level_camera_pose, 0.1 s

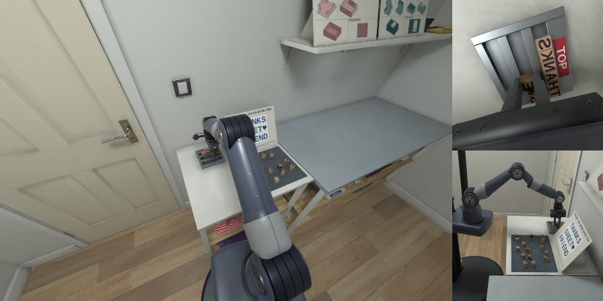R -84 653 640, -3 100 7, -39 -8 92, 21. Base. Camera 702, 0 70 71, 100 0 0
R479663410497600507461492592021 B500500500

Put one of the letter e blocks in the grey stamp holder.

R479665410499600503461497592000
